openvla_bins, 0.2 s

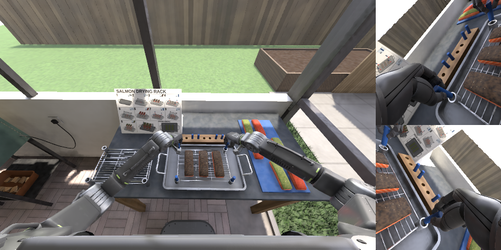R 226 111 711, -3 60 80, -41 -73 54, 6, tips 13 30 104, 20 48 105, 5 49 105, -8 35 47, -18 35 42. L -54 110 713, 3 61 79, -43 72 -54, 6, tips 13 -30 105, 20 -48 105, 5 -48 106, -8 -36 47, -18 -35 43. Base. Head 0 49. Camera 701, 0 -66 -75

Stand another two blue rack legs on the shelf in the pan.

129 130 131 128 128 128 0 128 128 128 128 128 128 128 127 128 128 129 127 128 128 128 127 130 131 128 128 128 0 128 128 128 128 128 128 128 128 128 128 128 128 128 128 128 128 128 128 128 128
